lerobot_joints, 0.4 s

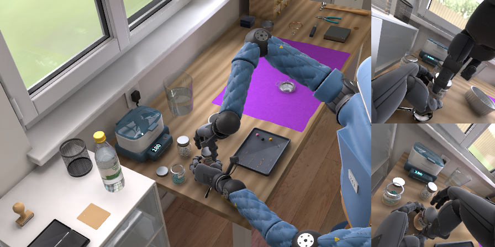R joints -40 134 47 116 77 -91 134, 551 -342 828, 0 0 -100, 35 -94 0, 57, tips 17 10 124, 27 83 125, 6 83 125, -13 40 66. L joints 85 -15 -94 56 58 -11 89, 554 -338 779, -31 -84 -44, -94 34 0, 43, tips 16 -17 123, 26 -76 125, 6 -76 125, -14 -43 57. Torso joints 175. Camera 734 634 1847, -9 -74 -66, -97 21 -10
{"right_j1.pos": -40.1, "right_j2.pos": 133.8, "right_j3.pos": 47.5, "right_j4.pos": 116.4, "right_j5.pos": 76.8, "right_j6.pos": -91.0, "right_j7.pos": 133.7, "right_grip.pos": 60, "right_thumb_x.pos": 17.0, "right_thumb_y.pos": 9.5, "right_thumb_z.pos": 123.6, "right_index_x.pos": 26.9, "right_index_y.pos": 83.5, "right_index_z.pos": 124.9, "right_middle_x.pos": 5.6, "right_middle_y.pos": 83.4, "right_middle_z.pos": 124.9, "right_ring_x.pos": -13.1, "right_ring_y.pos": 40.4, "right_ring_z.pos": 66.4, "left_j1.pos": 84.9, "left_j2.pos": -14.7, "left_j3.pos": -93.8, "left_j4.pos": 56.3, "left_j5.pos": 58.2, "left_j6.pos": -11.2, "left_j7.pos": 88.8, "left_grip.pos": 45, "left_thumb_x.pos": 16.2, "left_thumb_y.pos": -16.7, "left_thumb_z.pos": 123.2, "left_index_x.pos": 26.2, "left_index_y.pos": -75.9, "left_index_z.pos": 124.7, "left_middle_x.pos": 5.6, "left_middle_y.pos": -76.3, "left_middle_z.pos": 124.7, "left_ring_x.pos": -13.6, "left_ring_y.pos": -43.0, "left_ring_z.pos": 56.6, "t1.pos": 174.8}

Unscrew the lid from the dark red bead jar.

{"right_j1.pos": -40.0, "right_j2.pos": 133.9, "right_j3.pos": 47.4, "right_j4.pos": 116.1, "right_j5.pos": 77.1, "right_j6.pos": -91.1, "right_j7.pos": 133.9, "right_grip.pos": 57, "right_thumb_x.pos": 17.0, "right_thumb_y.pos": 12.1, "right_thumb_z.pos": 123.6, "right_index_x.pos": 26.8, "right_index_y.pos": 81.4, "right_index_z.pos": 124.9, "right_middle_x.pos": 5.6, "right_middle_y.pos": 81.0, "right_middle_z.pos": 124.9, "right_ring_x.pos": -13.3, "right_ring_y.pos": 40.5, "right_ring_z.pos": 65.9, "left_j1.pos": 84.8, "left_j2.pos": -14.7, "left_j3.pos": -93.9, "left_j4.pos": 56.2, "left_j5.pos": 58.3, "left_j6.pos": -11.1, "left_j7.pos": 88.7, "left_grip.pos": 29, "left_thumb_x.pos": 24.5, "left_thumb_y.pos": -72.6, "left_thumb_z.pos": 96.4, "left_index_x.pos": 25.2, "left_index_y.pos": -46.9, "left_index_z.pos": 115.7, "left_middle_x.pos": 4.6, "left_middle_y.pos": -48.8, "left_middle_z.pos": 113.8, "left_ring_x.pos": -13.5, "left_ring_y.pos": -43.1, "left_ring_z.pos": 56.6, "t1.pos": 174.7}
